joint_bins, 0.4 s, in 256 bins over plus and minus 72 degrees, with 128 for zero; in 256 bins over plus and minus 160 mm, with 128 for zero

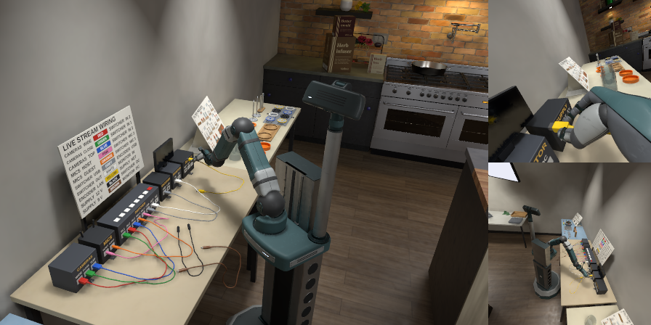R joints 95 40 104 -31 70, 41 -701 1010, 51 -69 -50, -80 -60 1, 3, tips 15 32 124, 16 56 125, 7 44 63. Torso joints 647. Base. Camera 932 1024 2043, -51 -72 -48, -82 57 3

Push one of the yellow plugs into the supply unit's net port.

132 148 110 127 129 0 128 128 128 128 128 128 128 128 128 128 128 128 128
